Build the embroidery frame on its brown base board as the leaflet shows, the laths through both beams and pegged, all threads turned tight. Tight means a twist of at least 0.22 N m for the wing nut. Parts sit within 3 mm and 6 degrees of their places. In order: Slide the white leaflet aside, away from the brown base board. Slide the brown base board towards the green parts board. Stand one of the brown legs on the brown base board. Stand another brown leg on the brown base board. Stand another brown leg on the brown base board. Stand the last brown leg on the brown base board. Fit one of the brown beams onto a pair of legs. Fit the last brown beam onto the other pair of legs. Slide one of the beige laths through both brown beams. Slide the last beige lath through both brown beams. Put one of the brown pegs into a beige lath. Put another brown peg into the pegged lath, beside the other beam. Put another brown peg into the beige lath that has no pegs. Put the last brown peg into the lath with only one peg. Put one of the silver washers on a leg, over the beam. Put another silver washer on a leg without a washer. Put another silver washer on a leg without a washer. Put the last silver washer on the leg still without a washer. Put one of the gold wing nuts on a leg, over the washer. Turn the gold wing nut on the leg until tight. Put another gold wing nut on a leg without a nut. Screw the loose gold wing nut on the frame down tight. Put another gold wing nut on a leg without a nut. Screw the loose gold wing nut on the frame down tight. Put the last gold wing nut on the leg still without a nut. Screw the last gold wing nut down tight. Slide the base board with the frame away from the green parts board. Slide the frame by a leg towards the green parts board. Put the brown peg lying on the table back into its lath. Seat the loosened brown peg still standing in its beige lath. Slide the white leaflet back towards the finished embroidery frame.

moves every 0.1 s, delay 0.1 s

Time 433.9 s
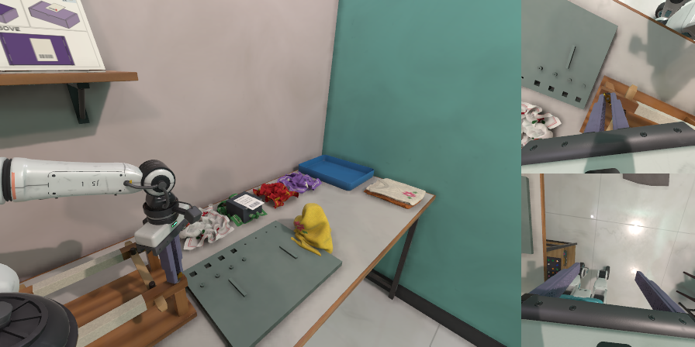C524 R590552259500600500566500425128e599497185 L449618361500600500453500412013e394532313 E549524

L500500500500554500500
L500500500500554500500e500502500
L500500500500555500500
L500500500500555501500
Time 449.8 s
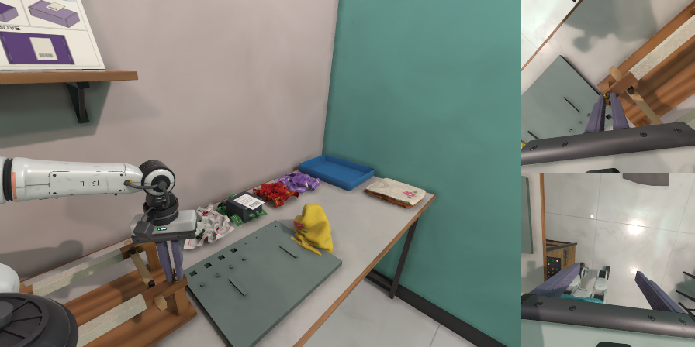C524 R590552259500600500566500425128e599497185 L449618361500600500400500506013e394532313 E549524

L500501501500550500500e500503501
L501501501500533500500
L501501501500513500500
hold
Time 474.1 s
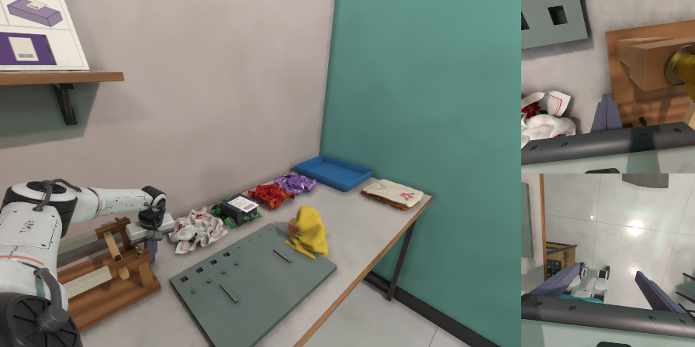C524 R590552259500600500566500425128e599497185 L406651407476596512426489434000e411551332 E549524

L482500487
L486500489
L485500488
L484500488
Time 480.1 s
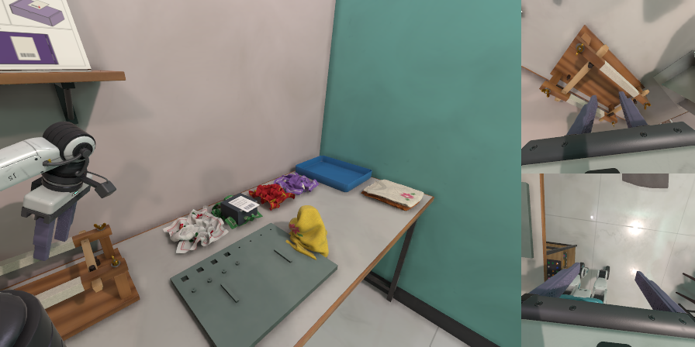C524 R590552259500600500566500425128e599497185 L384593358457590497506500400050e383545292 E549524

L501505507500501503473
L503511516501504505500e504488512
L506518526502507508500e507478518
L507525533502508511500
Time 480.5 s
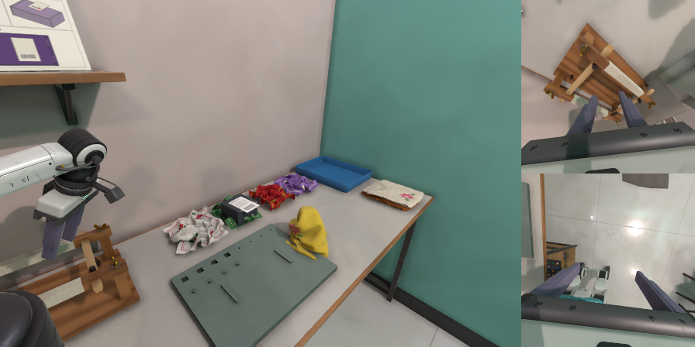C524 R590552259500600500566500425128e599497185 L385598365450587501501501400036e385540297 E549524

L508528538502509512500
L509528540502510512500
L509528539502509512500
L509529538502509512500
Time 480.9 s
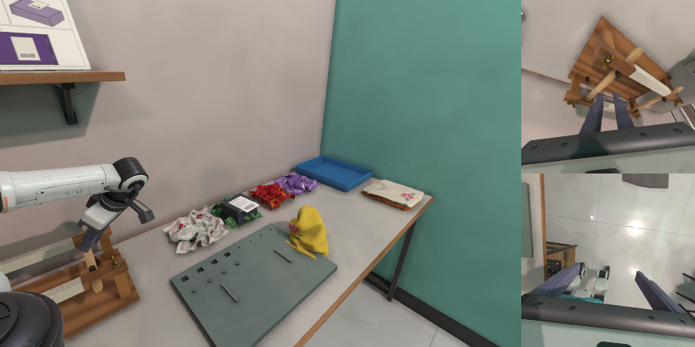C524 R590552259500600500566500425128e599497185 L389611381435576510487502401023e393540314 E549524

L508530536501508512500
L507530532501507511500
L501526522501505507500
L493520511
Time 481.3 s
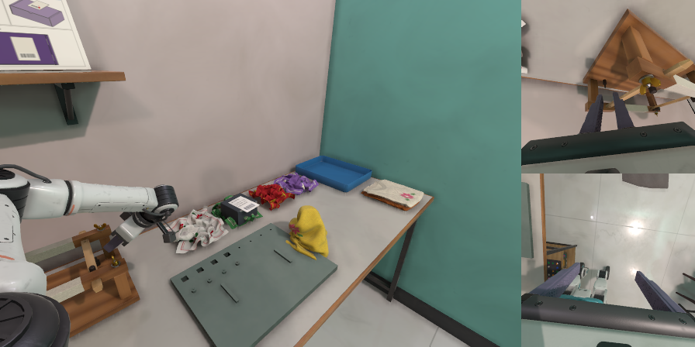C524 R590552259500600500566500425128e599497185 L391623394426565516478499402023e403544326 E549524

L488515505
L487513503
L487512503
L486512503
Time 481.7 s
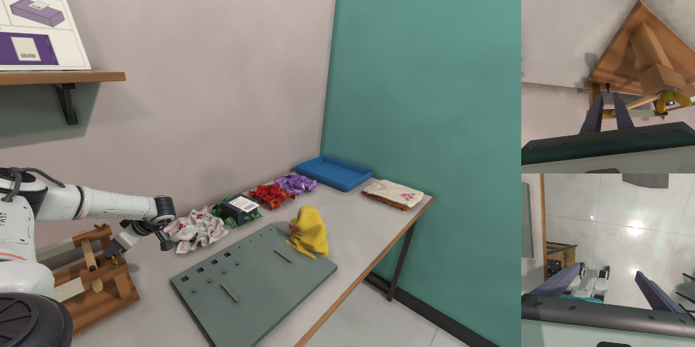C524 R590552259500600500566500425128e599497185 L386629396426565517477500403023e406545329 E549524

L486512504
L487511504
L488510503
L490509502
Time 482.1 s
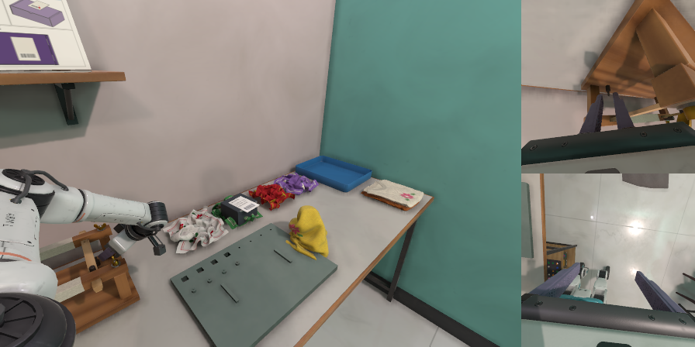C524 R590552259500600500566500425128e599497185 L380635398426565517478500403023e408547330 E549524

L493506501
L497502500
hold
hold
L495503500
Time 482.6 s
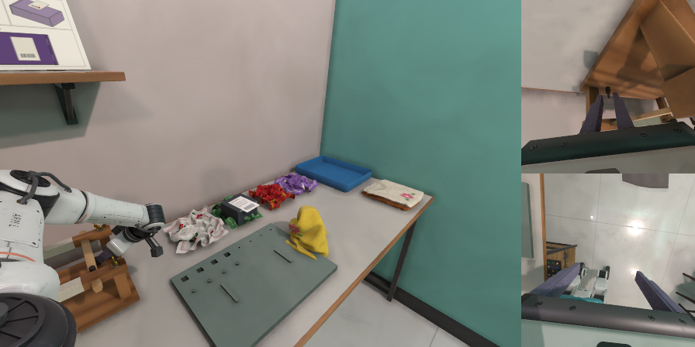C524 R590552259500600500566500425128e599497185 L378636398426565517478500402023e408547330 E549524

L492507501
L490509501
L490509502501502500500
L490508502
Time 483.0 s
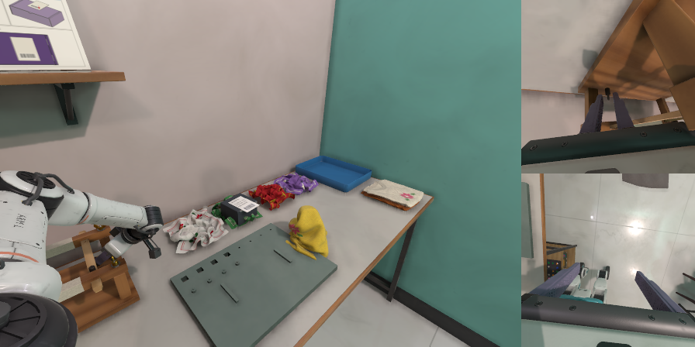C524 R590552259500600500566500425128e599497185 L375639398425565516478499402023e410548331 E549524

L491507501
L491507502
L491507502
L492507503
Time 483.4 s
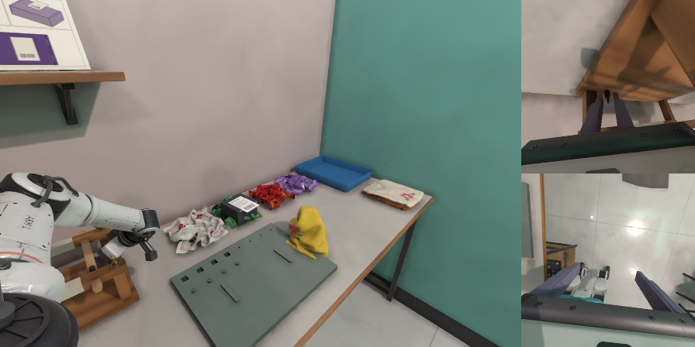C524 R590552259500600500566500425128e599497185 L371642399425565516479499402023e411550333 E549524

L492506502
L493505502
L496504502
hold
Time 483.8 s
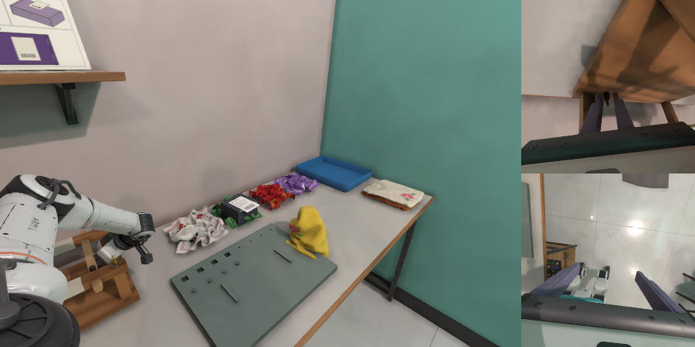C524 R590552259500600500566500425128e599497185 L368645400426564517477500403023e412551333 E549524

L500501501
hold
hold
L501500500500500500477
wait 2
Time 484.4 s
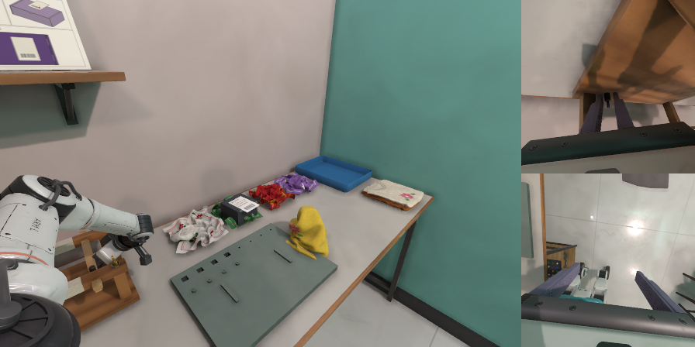C524 R590552259500600500566500425128e599497185 L368645400426565518477500403023e412551333 E549524

hold
hold
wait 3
L502497499
L505494499
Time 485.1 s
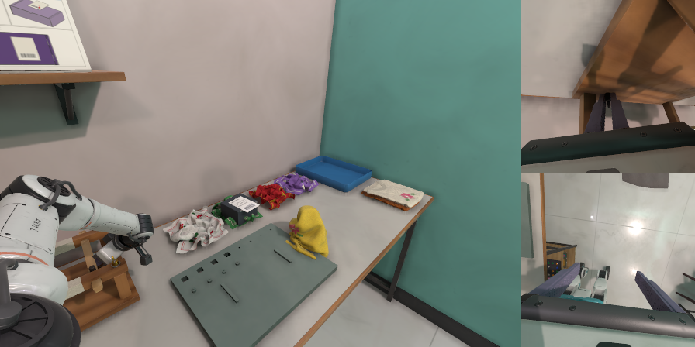C524 R590552259500600500566500425128e599497185 L368645400426565518477500403013e412551333 E549524

L508492498
L509491497
L512489497
L515487497
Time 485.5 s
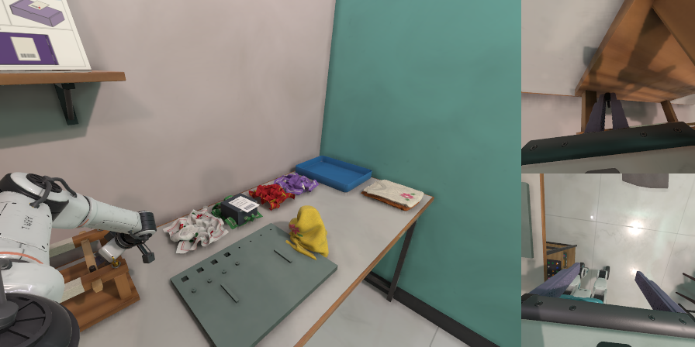C524 R590552259500600500566500425128e599497185 L372642399426564519476501403013e409548331 E549524

L518485495
L517486495
L518485495
L521482495
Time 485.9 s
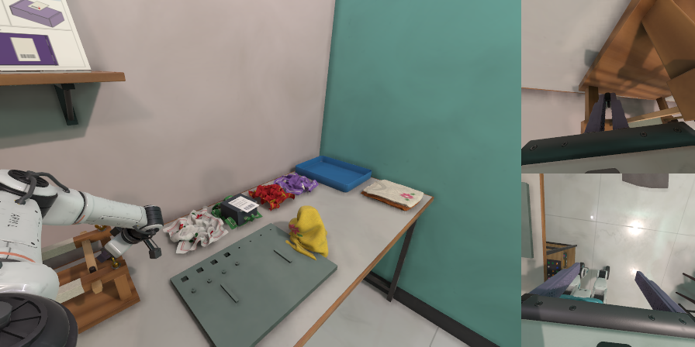C524 R590552259500600500566500425128e599497185 L378636398426565518477500403013e407547330 E549524

L524479494
L526478494
L529478495498500497500
L533478495497500492500
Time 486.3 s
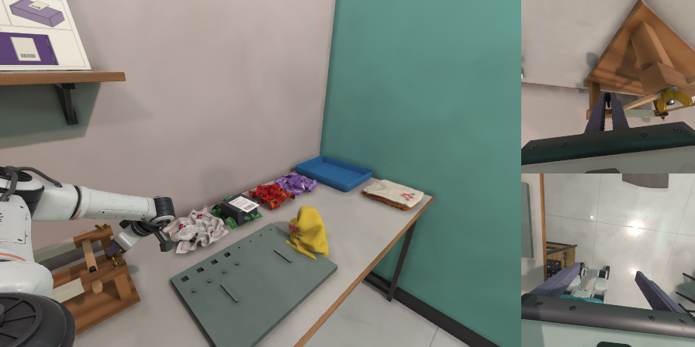C524 R590552259500600500566500425128e599497185 L391626395426565518476500403013e405544328 E549524

L535480493496500487500
L537484491495500484500e492499493
L536489486494500483500e490501492
L534494480494500483500
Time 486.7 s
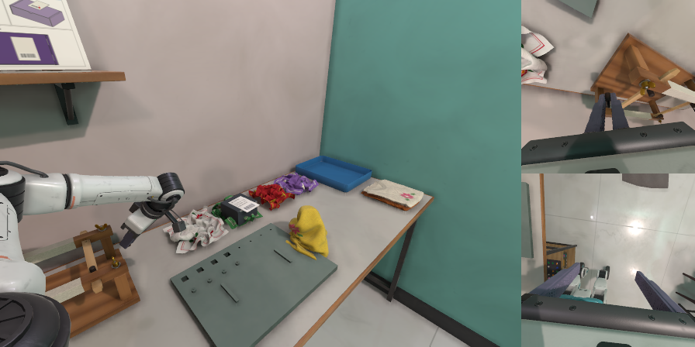C524 R590552259500600500566500425128e599497186 L404618392439578515476499403013e402543325 E549524

L531500474494500483500
L530504469494501482500
L530505467495501482500
L530504467495500482500e485500480
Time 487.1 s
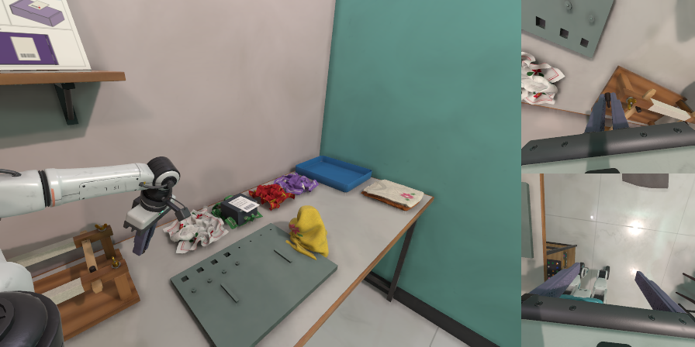C524 R590552259500600500566500425128e599497185 L419617381462592508474498403013e397542319 E549524

L531504467494500482500e487504482
L531505467494501482500
L529507466494501482500
L527510465494500482500
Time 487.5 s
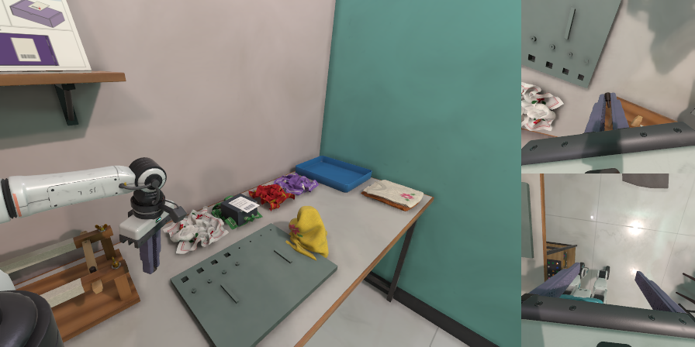C524 R590552259500600500566500425128e599497185 L434620365491600500472498404013e390543308 E549524

L523515465495500482500e486505473
L519520465495501482500e486507471
Re500500499 L515524465495501483500e489507471
L512527465496500484500e491506472
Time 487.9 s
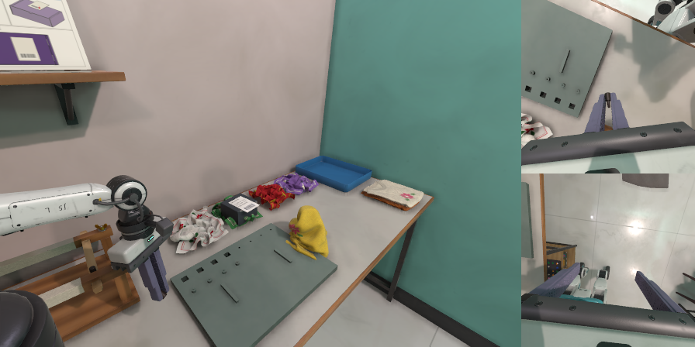C524 R590552259500600500566500425128e599497185 L444626349517598493470498405013e384545296 E549524

L510529466496500485500e492508473
L509529468496501485500e494512476
L507526473497501488500e496511481
L505523480498500491500e498510487
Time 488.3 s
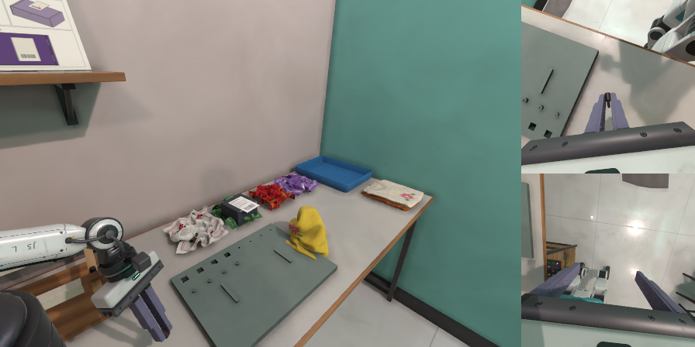C524 R590552259500600500566500425128e599497185 L448639335539591487469499405013e382550286 E549524

L502520489499500495500e500508496
L500518496e501507502
L500515499
L499512500
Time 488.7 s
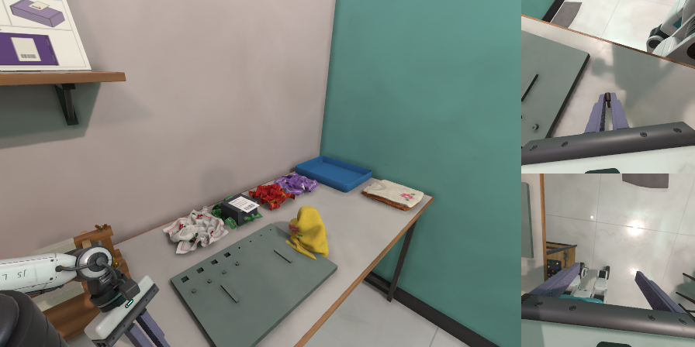C524 R590552259500600500566500425128e599497185 L449647330545588486469500405013e382552285 E549524

L499508500
L500505500
hold
hold
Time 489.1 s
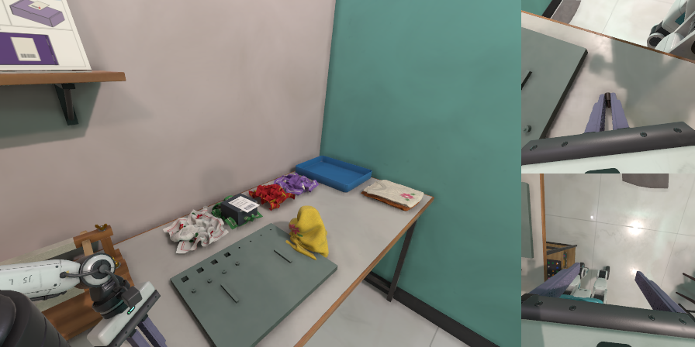C524 R590552259500600500566500425128e599497185 L449651330545588486469500405013e382553287 E549524

hold
L500500500500500500515
hold
hold
hold
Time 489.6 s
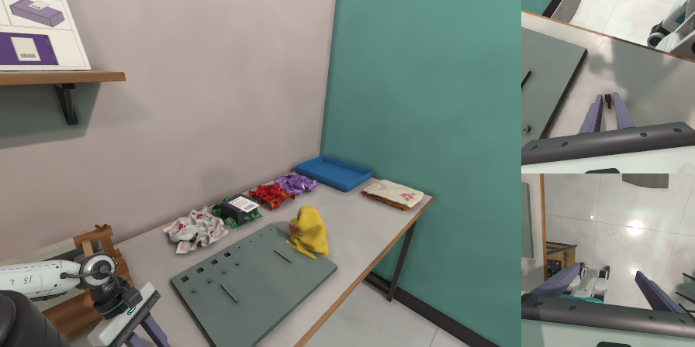C524 R590552259500600500566500425128e599497185 L449651330545588486469500405028e382553287 E549524

hold
hold
L500500500500500502500
L500499500501500503500
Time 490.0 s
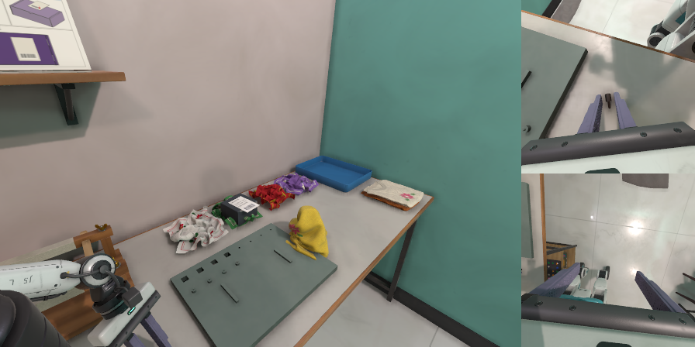C524 R590552259500600500566500425128e599497185 L449651330544589486469500405028e382553287 E549524

L501498500502500506500
L500498500503500510500
L500497500504500514500e503488514
L501497499505500516500
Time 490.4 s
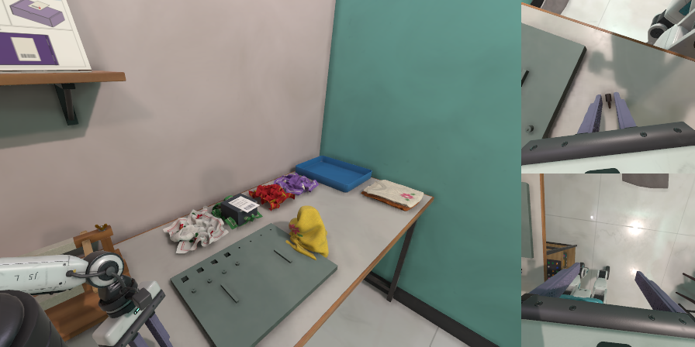C524 R590552259500600500566500425128e599497185 L449651330533594489469500405028e383550290 E549524

L501497499506500516500
L500497499505500516500
L501497500505500517500
L501498500505500517500
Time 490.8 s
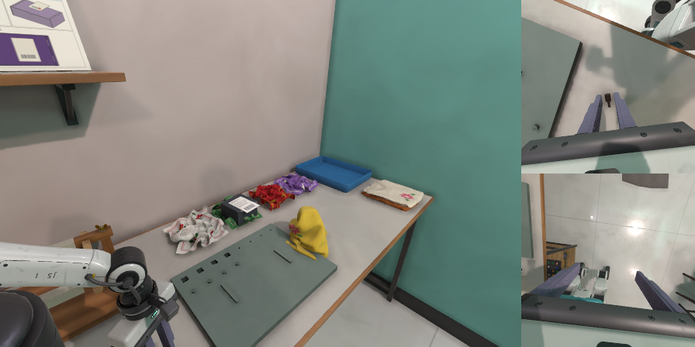C524 R590552259500600500566500425128e599497185 L450649330509600497469500405028e385546299 E549524

L500499501506500517500
L500499500506500517500
L500500499505500517500
L500501500505499517500
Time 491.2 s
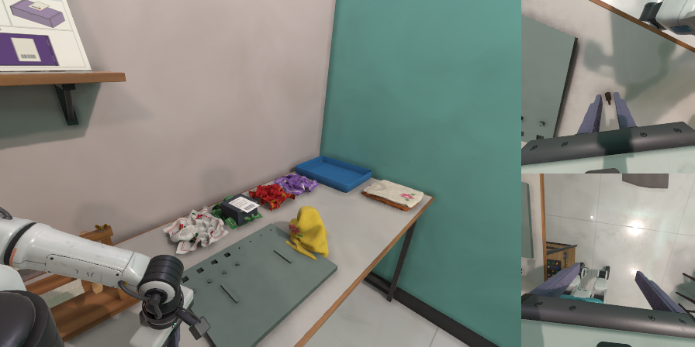C524 R590552259500600500566500425128e599497185 L450649330483598506469500405028e394546315 E549524

L501501500505499517500
L501501500505500517500
L500501500506500516500e547512531
L500501499505500516500
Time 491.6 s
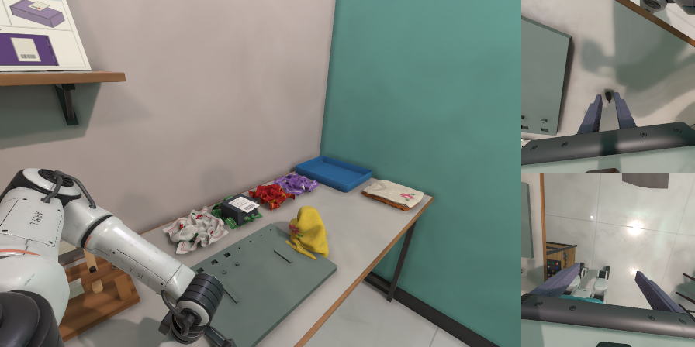C524 R590552259500600500566500425128e599497185 L450649330458590514469500405028e414548335 E549524

L501501499505500517500
L501500500505500517500
L500499499505500516500
L501498499505500515500
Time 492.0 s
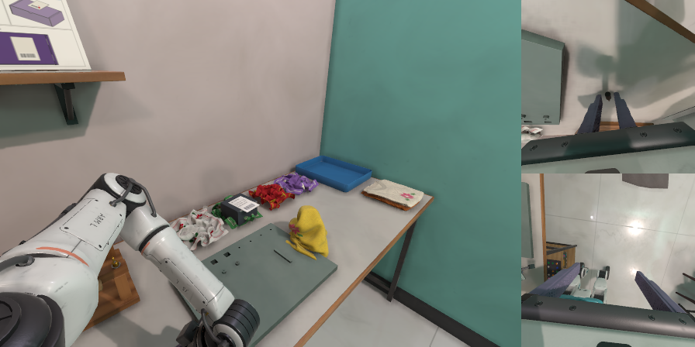C524 R590552259500600500566500425128e599497185 L450649330435573521469500405028e440557345 E549524

L501499499504500512500
L500500500503500508500
L500500500502500505500
L500499500501500503500
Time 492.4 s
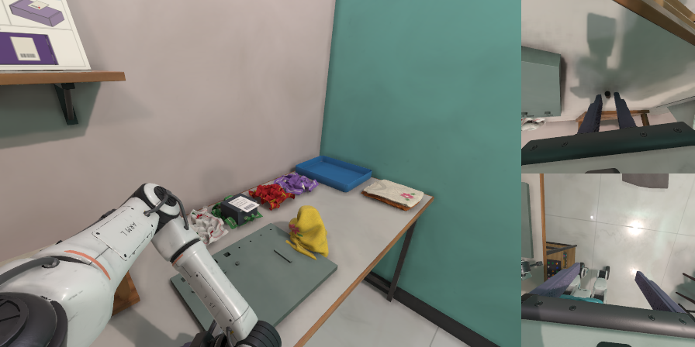C524 R590552259500600500566500425128e599497185 L450649330426562524469500405028e450561346 E549524

hold
hold
L497503501
L495505502
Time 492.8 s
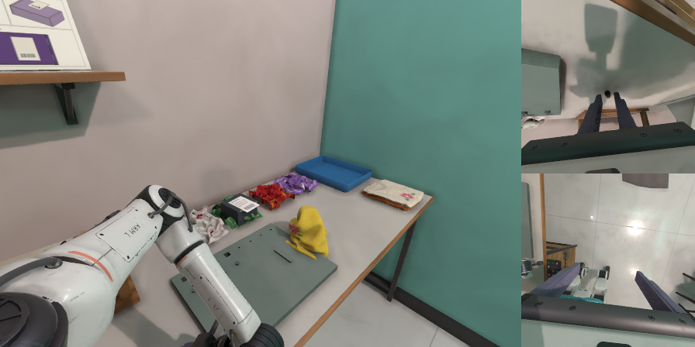C524 R590552259500600500566500425128e599497185 L450649330424561525469500405028e452562346 E549524

L495505502
L496503501
hold
hold
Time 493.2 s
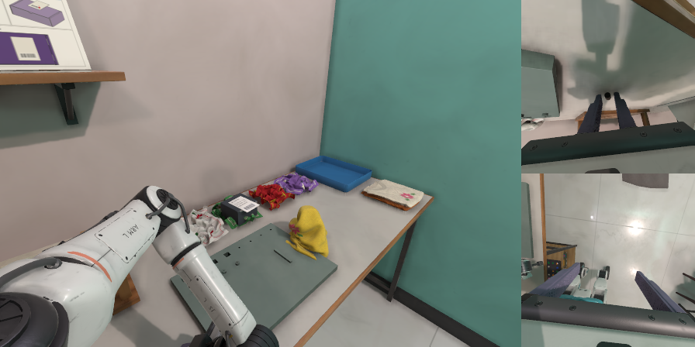C524 R590552259500600500566500425128e599497185 L448650330425561525469500405028e450562346 E549524

L500500500500500500472
hold
hold
hold
hold
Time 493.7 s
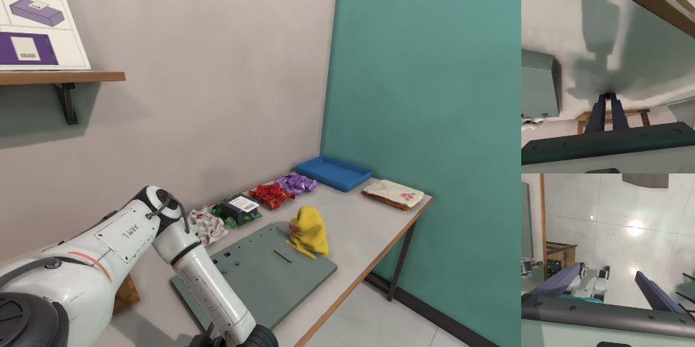C524 R590552259500600500566500425128e599497185 L448650330424561525469500405013e450562346 E549524

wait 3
L500492500
L500485500e497489502
L500481500e496487502
L498478502501499500500e489488501
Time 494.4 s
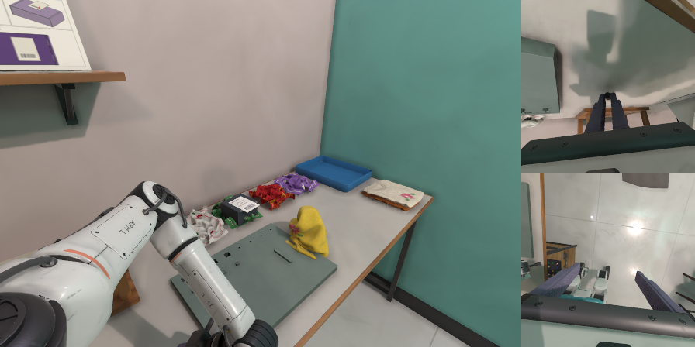C524 R590552259500600500566500425128e599497185 L448646330425561525469500405013e449560346 E549524

L487473511509494496500
L476470520517487492500
L466474528524482488500
L460480534529479485500
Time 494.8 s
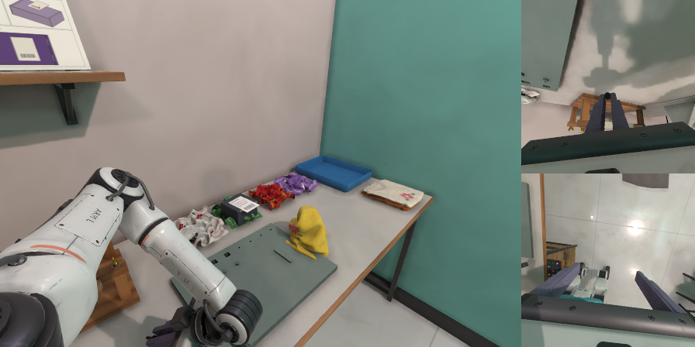C524 R590552259500600500566500425128e599497185 L441634337427564525483520403013e435552345 E549524

L458484535530478484500
L457486536529477483500
L457487536529477483500
L457488537528476483500
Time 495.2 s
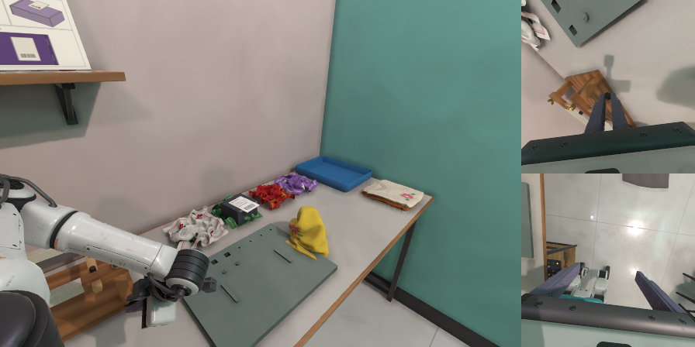C524 R590552259500600500566500425128e599497185 L422627352435570530526558422013e403547326 E549524

L457488537527476482500
L457488537527475481500
L457488537526475480500
L457488537525474480500e486511464
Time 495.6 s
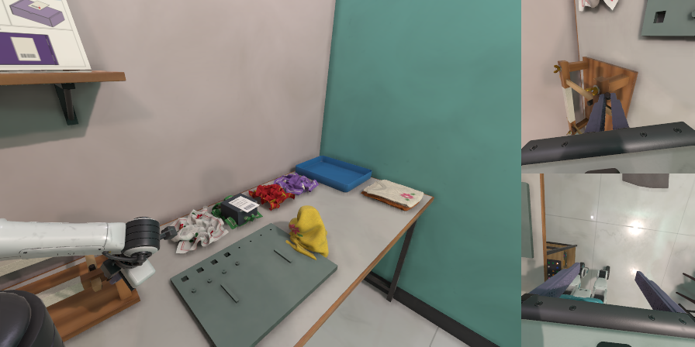C524 R590552259500600500566500425128e599497186 L402621369444575536571566474013e385547300 E549524

L451491540524473480500e491517471
L451488537523472481500e495519479
L451485536522472481500e499518489
L447486538522471482500e502519497
